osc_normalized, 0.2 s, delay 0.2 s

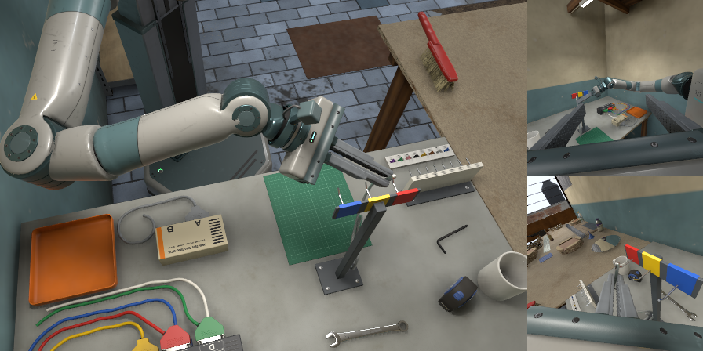R 734 -298 299, 82 36 -45, 18 -90 -39, 7. L 433 142 494, 9 -99 -7, -99 -10 13, 128. Camera 763 -704 873, -28 44 -85, 82 58 2

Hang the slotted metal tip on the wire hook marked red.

[0.018, -0.018, -0.017, -0.030, -0.024, 0.001, 1.00, 0.000, 0.000, 0.000, 0.000, 0.000, 0.000, -1.00]
